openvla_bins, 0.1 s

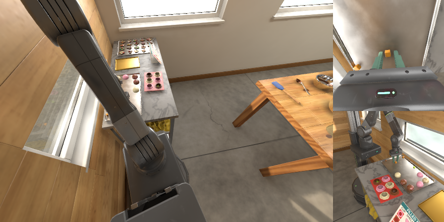R -299 -34 826, 0 57 82, 99 -10 7, 31. Base. Camera 692, 0 -56 -83

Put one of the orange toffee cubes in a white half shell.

128 128 128 129 128 128 71 128 128 128
